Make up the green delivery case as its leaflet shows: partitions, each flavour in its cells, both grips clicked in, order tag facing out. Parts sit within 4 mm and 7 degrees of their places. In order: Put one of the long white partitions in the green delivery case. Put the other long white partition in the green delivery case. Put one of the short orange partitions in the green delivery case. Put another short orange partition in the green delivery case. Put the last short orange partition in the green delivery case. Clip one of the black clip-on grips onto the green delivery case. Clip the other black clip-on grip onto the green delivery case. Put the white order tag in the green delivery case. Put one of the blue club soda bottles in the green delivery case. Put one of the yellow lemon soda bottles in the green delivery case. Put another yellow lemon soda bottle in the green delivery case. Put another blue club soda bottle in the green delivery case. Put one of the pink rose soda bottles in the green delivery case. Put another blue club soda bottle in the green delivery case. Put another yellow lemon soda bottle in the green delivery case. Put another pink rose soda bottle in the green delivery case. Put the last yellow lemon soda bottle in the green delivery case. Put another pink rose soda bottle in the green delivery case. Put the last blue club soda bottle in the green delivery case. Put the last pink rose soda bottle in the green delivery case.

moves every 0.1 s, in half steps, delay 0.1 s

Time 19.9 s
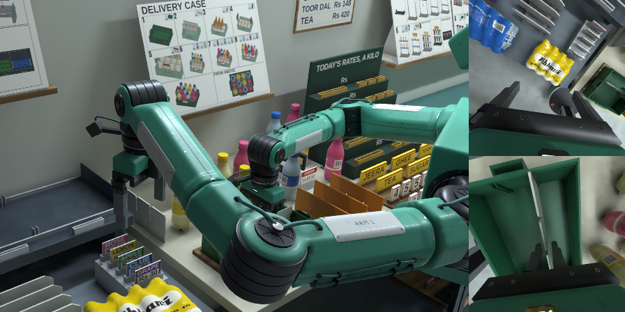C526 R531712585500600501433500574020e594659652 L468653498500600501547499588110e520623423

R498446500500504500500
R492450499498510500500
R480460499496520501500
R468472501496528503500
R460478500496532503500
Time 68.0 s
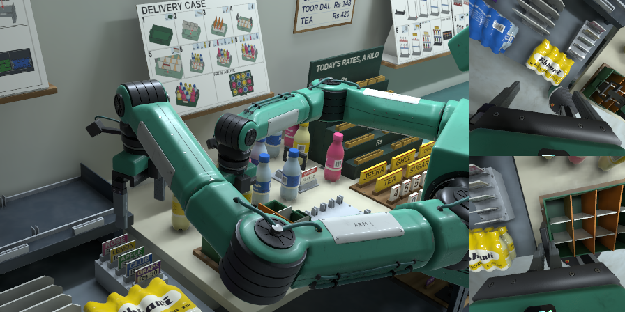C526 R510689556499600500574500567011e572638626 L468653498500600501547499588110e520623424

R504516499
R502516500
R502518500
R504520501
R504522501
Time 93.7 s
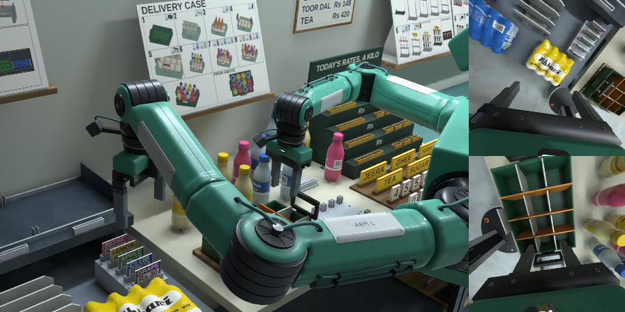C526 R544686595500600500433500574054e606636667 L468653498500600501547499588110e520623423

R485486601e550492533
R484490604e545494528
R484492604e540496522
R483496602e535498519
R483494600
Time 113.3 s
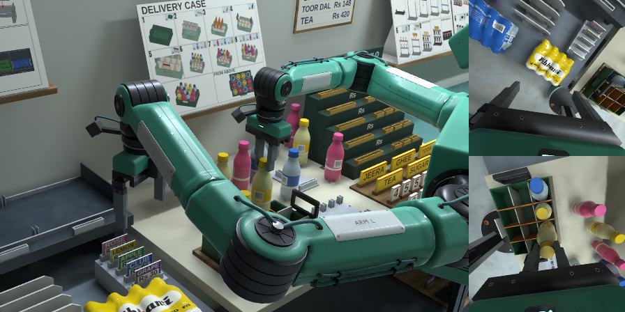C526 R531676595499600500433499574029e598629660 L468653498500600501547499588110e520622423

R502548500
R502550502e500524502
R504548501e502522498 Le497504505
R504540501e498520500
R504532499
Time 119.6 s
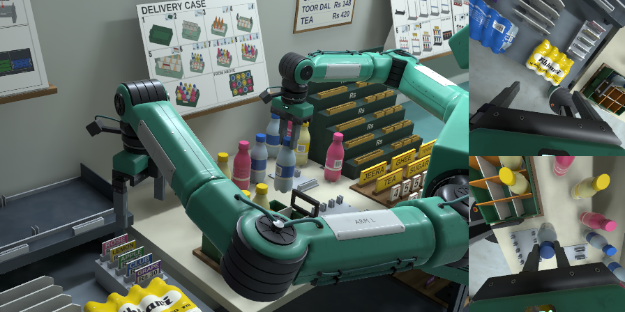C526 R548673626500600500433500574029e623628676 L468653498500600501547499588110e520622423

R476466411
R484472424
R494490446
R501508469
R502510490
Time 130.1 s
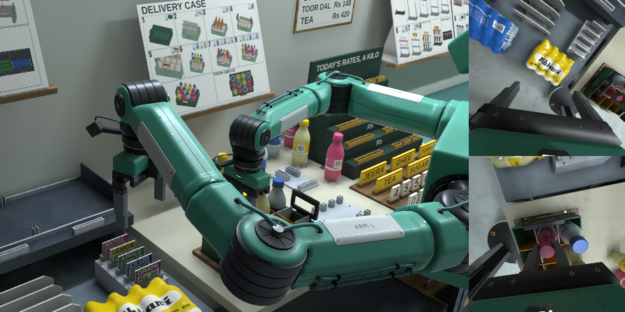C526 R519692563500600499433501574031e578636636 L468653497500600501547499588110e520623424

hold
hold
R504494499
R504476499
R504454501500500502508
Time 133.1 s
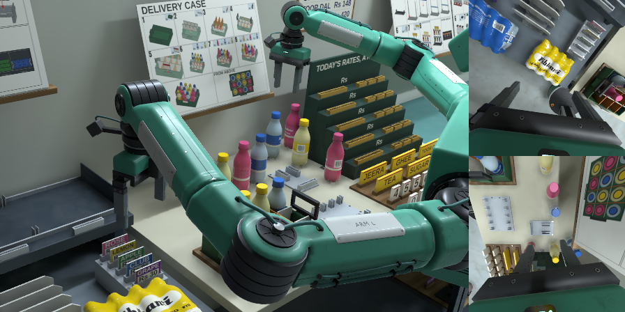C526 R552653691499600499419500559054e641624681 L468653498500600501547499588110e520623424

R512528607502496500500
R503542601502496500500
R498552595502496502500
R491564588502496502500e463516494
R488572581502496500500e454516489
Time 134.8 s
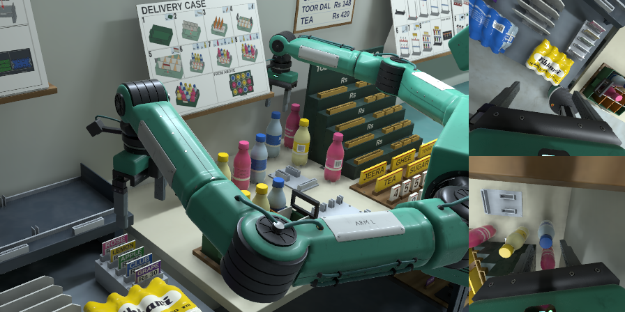C526 R549685727500600500416500555054e629635678 L468653498500600501547499588110e520623423

hold
hold
R504498497
hold
R504506497
R504524497500498500500
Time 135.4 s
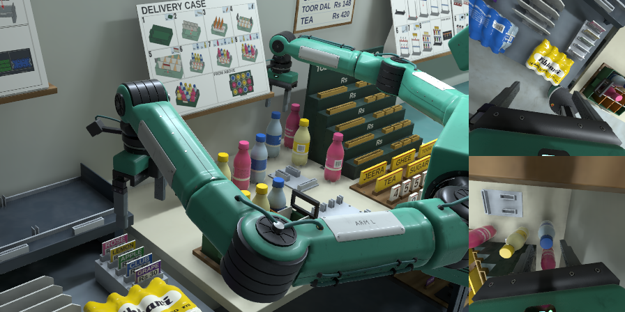C526 R550685727500600500416500555054e629636679 L468653498500600501547499588110e520623423

R506538497
R506542497
R504530497500500502460
R502516498500500502460
R502502500500500500460
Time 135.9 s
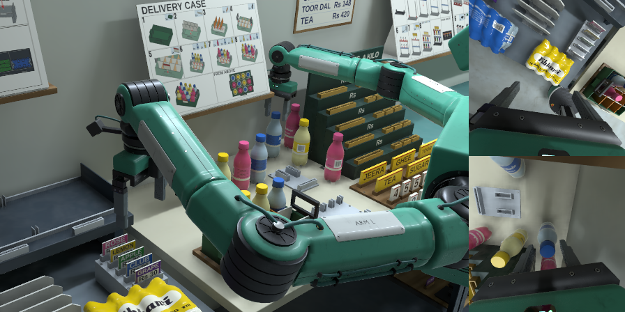C526 R550694727499600500416499554029e631640679 L468653498500600501547499588110e520623423

R502498498500500500490
R502498498500500500490
R502498500500500500490
hold
hold
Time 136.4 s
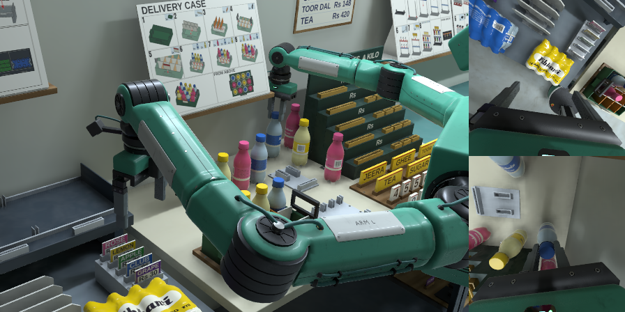C526 R550694727500600500416500554029e630640679 L468653498500600501547499588110e520623423

R504498497
hold
hold
hold
R502478498
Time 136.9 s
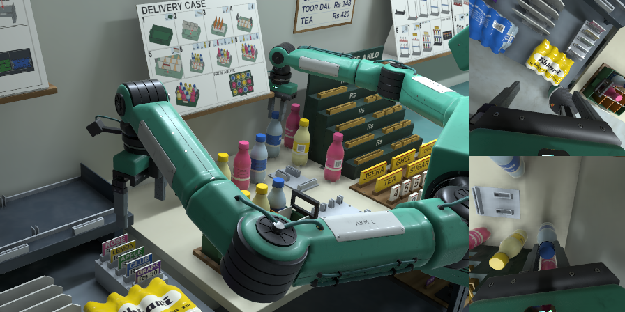C526 R550694727500600500416500554029e631640679 L468653498500600501547499588110e520623423

R503454495
R502422486e500464500 Le499500504
R504404473e502454502
R507398452
R510408434
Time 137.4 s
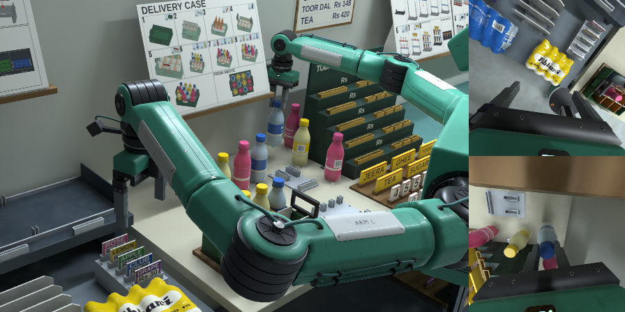C526 R550675721500600500416500554029e634631680 L468652498500600501547499588110e520622423

R518424420
R525436409
R529450398
R526456395e533488505
R518464392e516486502
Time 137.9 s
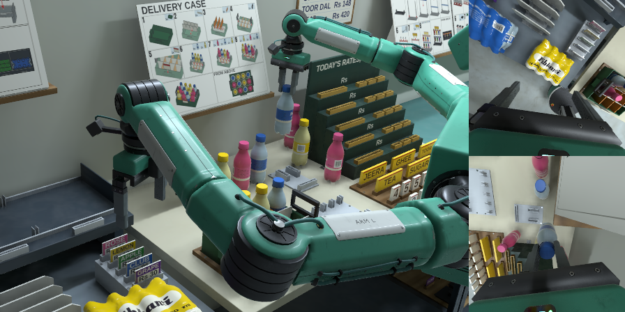C526 R556660697499600500416499554029e646627682 L468653498500600501547499588110e520622423

R509468389e506490499
R497470389e485490496
R487472389e469490493
R481474388e460488490
R477478386e453484487
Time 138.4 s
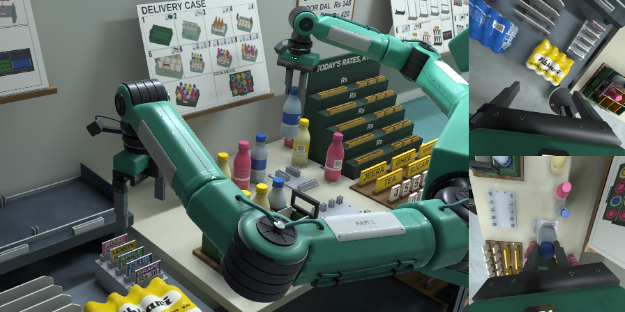C526 R555653671499600500416499554029e642624681 L468653498500600501547499588110e520623423

R475480389e447482484
R473482389e446464478
R475484389e448460476
R479486388
R481488388
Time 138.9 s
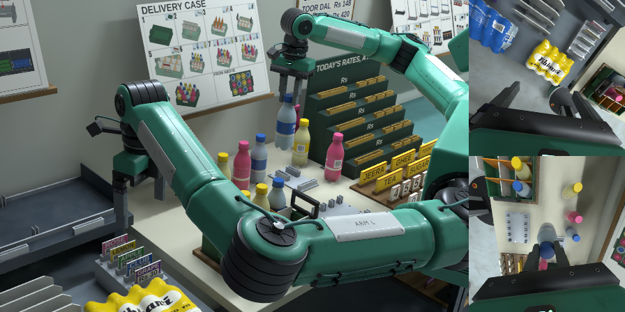C526 R547649642499600500416500554029e629616676 L468653498500600501547499588110e520623423

R481488390
R481490390
R481490390e433478458
R483492387e434474453
R483494389
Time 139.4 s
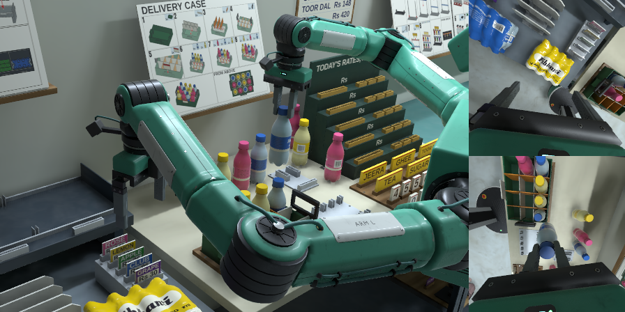C526 R541647612499600500416500554029e612611666 L468653498500600501547499588110e520623423

R479504392
R478514394
R476530398
R476546409e439512445
R479564428e451520455
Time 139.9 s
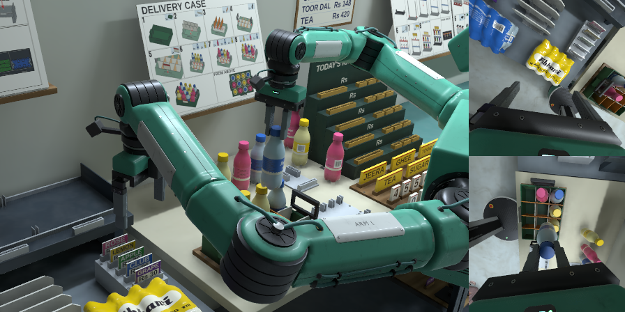C526 R533653581499600500416500554029e593611651 L468653497500600501547499588110e520623423

R482572448
R490564473
R498546490
R504524499
hold
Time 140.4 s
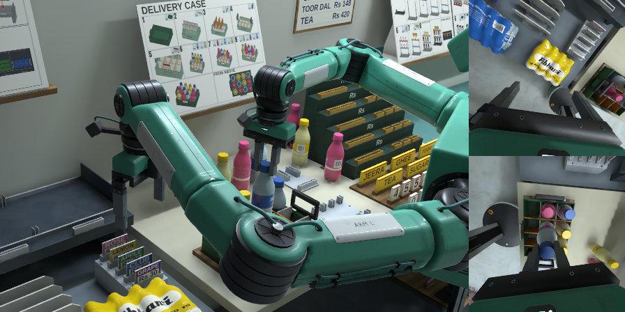C526 R530668573499600500416500554029e588618647 L468653498500600501547499588110e520623424

hold
hold
hold
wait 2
R505496503
hold
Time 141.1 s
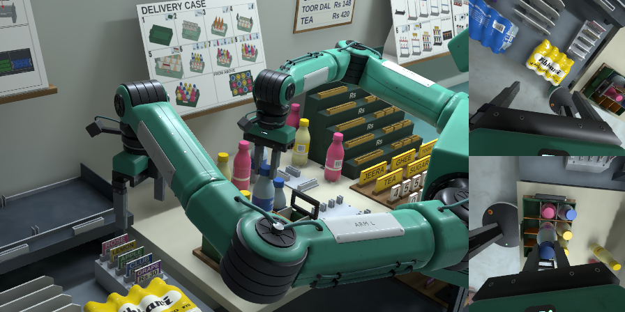C526 R530668573499600500416500554029e588618647 L468653498500600501547499588110e520623423

hold
R502498502
hold
R502502502
R502512500
R502524500498502500500
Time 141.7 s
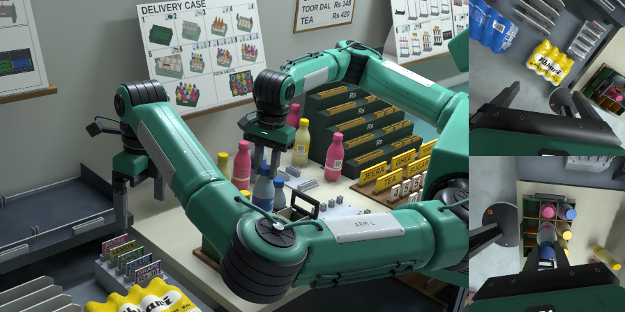C526 R530669574499600500416500554029e588619647 L468653498500600501547499588110e520623423

R502528500
R502532502500500500500
R502538502
R504546499e496524501
R504550499e496526501
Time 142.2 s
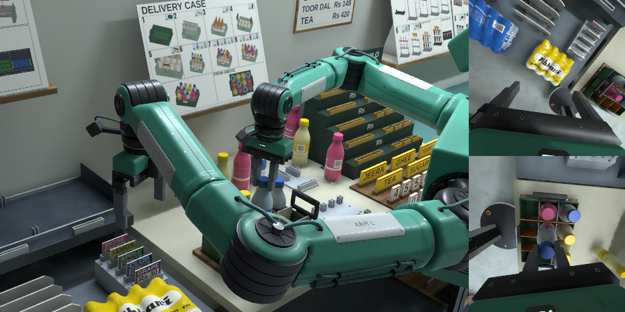C526 R530679573499600499416500554029e587625648 L468653498500600501547499588110e520623423

R504550499e496528501
R502546502e496526499
R502536502e495520497
R502524502
R504512499
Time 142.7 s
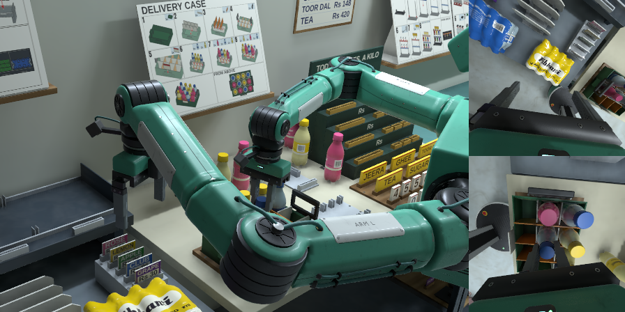C526 R530692573499600499416500554029e586630648 L468653498500600501547499588110e520623423

R504504499
hold
hold
R502500502500500500517
hold
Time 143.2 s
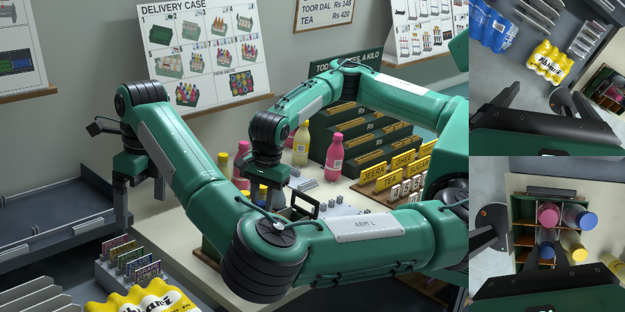C526 R530693573499600500416500554042e586631648 L468653498500600501547499588110e520623423

hold
hold
R504494499
R504476499
R503456504500500500508
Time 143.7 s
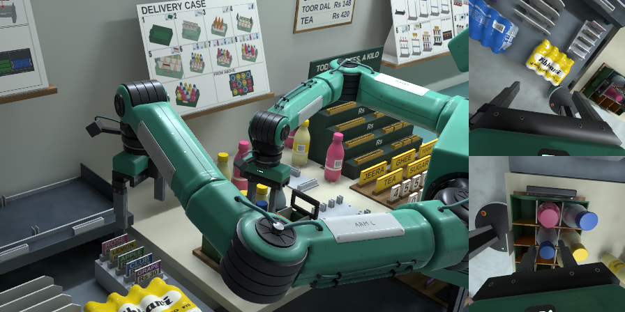C526 R530691573499600499416500554046e586630648 L468653498500600501547499588110e520623423

R504454514
R510464527
R518478554
R524488579e551494553
R531496598e562498559
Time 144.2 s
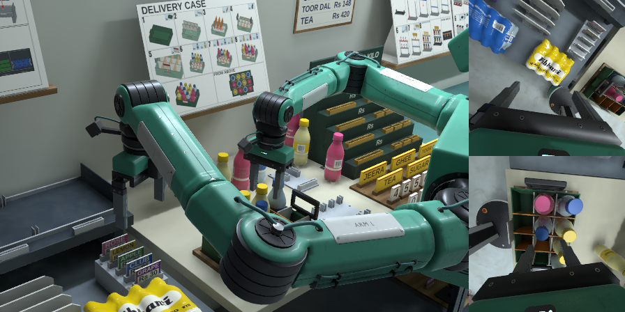C526 R533684584499600499416500555054e594626655 L468653498500600501547499588110e520623424

R532498606e570502562
R533500608e576506561
R533498610
R535498610
R535496608
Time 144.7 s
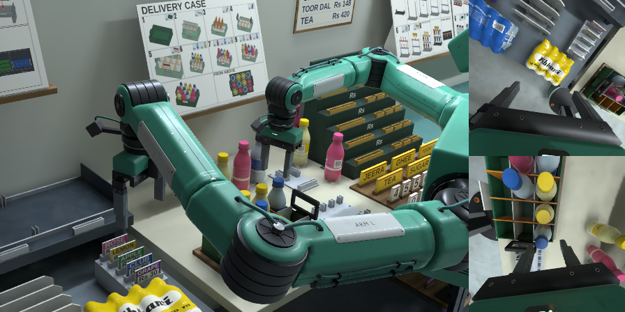C526 R543683616499600499416500554054e615628671 L468653498500600501547499588110e520623423

R535496608e577504539
R533496608e574502533
R533498608e571502528
R533500608
R533498608
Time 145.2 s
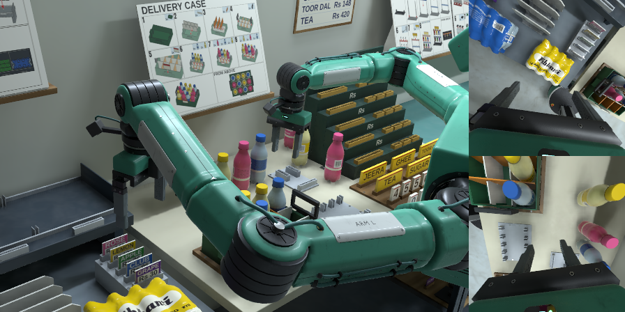C526 R550683642499600499416500554054e636629680 L468653498500600501547499588110e520623423

R533496608
R533498608
R533498608e554500510
R533498608
R533496608
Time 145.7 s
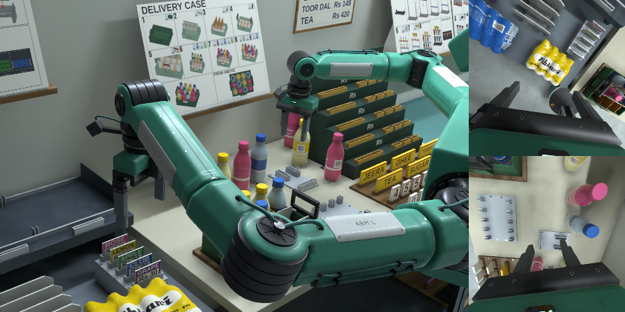C526 R559683671500600499416500554054e652630684 L468653498500600501547499588110e520623423

R533498608
R533498608
R533498608e520498501
R532494606
R529494599
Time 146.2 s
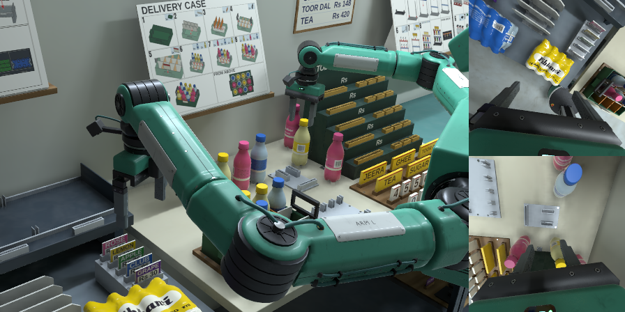C526 R568682701500600499416500554054e660631684 L468653498500600501547499588110e520623423

R525500587
R518510562
R512516537
R506510515
hold
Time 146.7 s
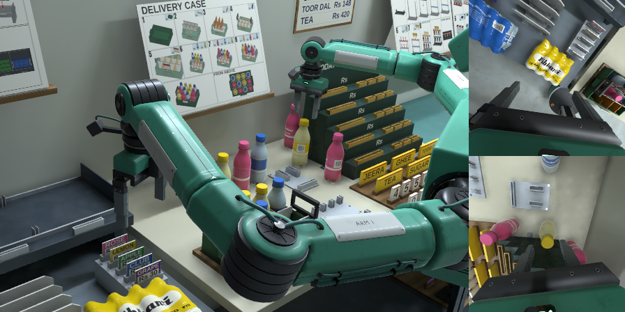C526 R572685716500600500416500554054e660633684 L468653498500600501547499588110e520623424

R502498498
hold
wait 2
R499498496
R499498494
hold
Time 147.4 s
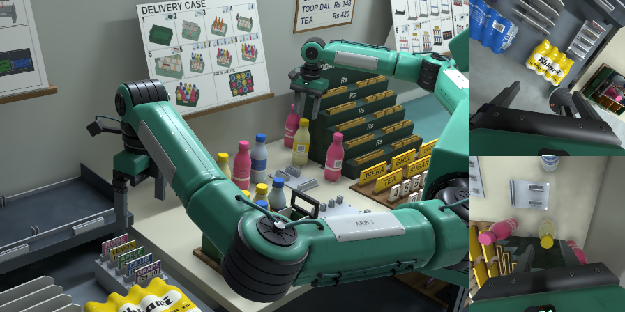C526 R572685715500600500416500554054e660633684 L468653498500600501547499588110e520623424

hold
hold
R502516500
R502534500
R502542500
R502534498500500500460e496506499
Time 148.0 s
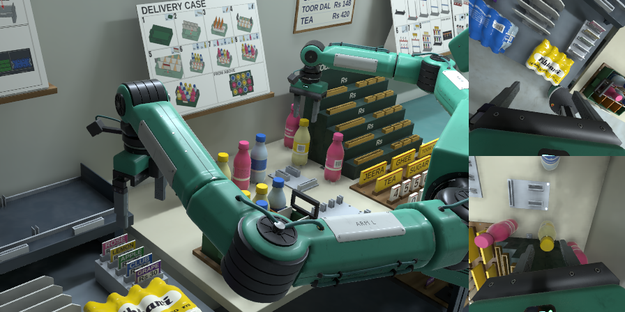C526 R572690715500600500416500555054e660635684 L468653498500600501547499588110e520623424

R502520498500500500460
R500506498500500502461
hold
R502500498
hold
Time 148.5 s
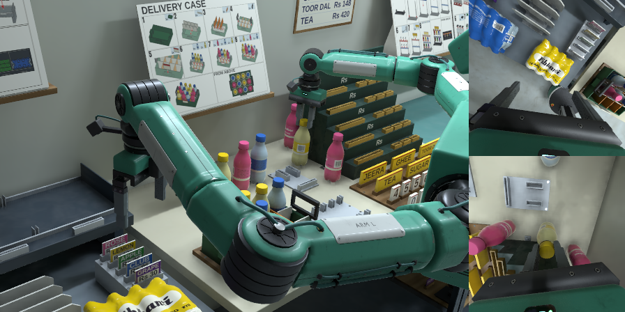C526 R572694715500600500416500554029e660635684 L468653498500600501547499588110e520623424

R502500498500500500500
R502496498e494492501 Le498490502
R502480498e498486498
R503458491
R502434471
R498414450
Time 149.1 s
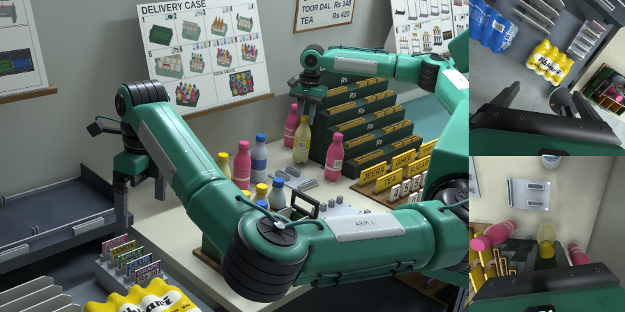C526 R572687713500600500416500555029e661632684 L468653498500600501547499588110e520623424

R500416431
R497422417
R494430410e498476498
R492436406e490472498
R489440401
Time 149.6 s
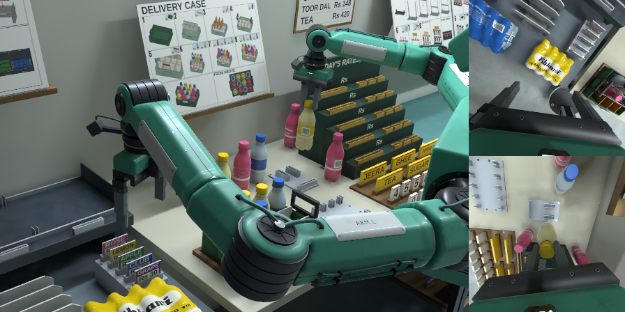C526 R570667691500600500416500555029e663626684 L468652498500600501547499588110e520622423

R487446399
R482452398
R482458396
R482462394e456474493
R479466392
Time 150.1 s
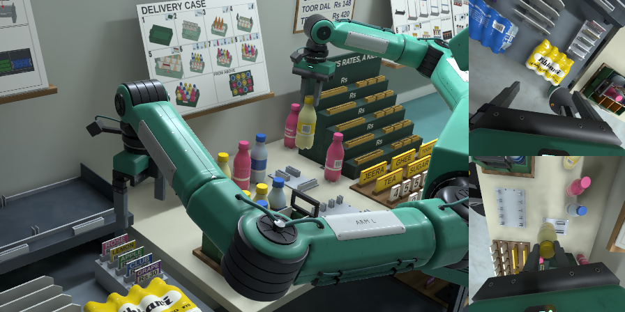C526 R565655662500600500416500555029e655620683 L468653498500600501547499588110e520622423

R477470392
R477476392
R477478392e434474482
R477480390e432472478
R477482390e427472473
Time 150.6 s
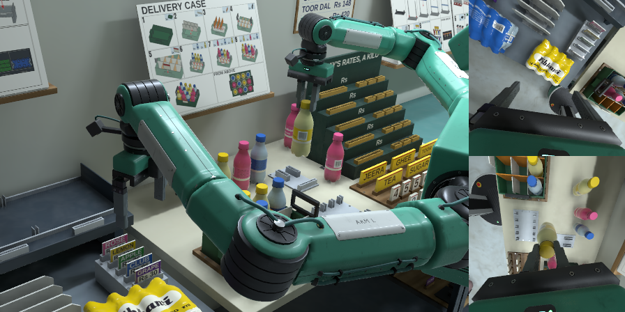C526 R559650635500600500416500555029e639614679 L468653498500600501547499588110e520622423

R477484392e426474469
R475488392e424476465
R475492392e421476460
R476498394e420480456
R474510397e420488452
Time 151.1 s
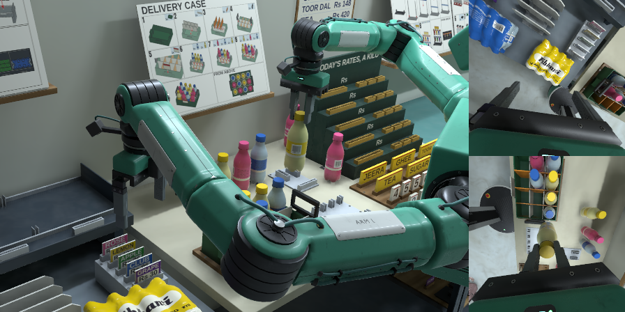C526 R551648606500600500416500555029e619607669 L468653498500600501547499588110e520622423

R469528402e421496449
R469546414
R471562432
R478570449500500502500
R488562472
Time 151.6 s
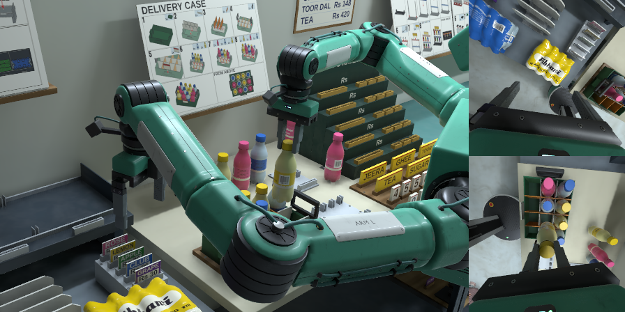C526 R542662585499600500416499554029e601610658 L468653497500600501547499588110e520622423

R497546490
R502524500
hold
R502498502
hold
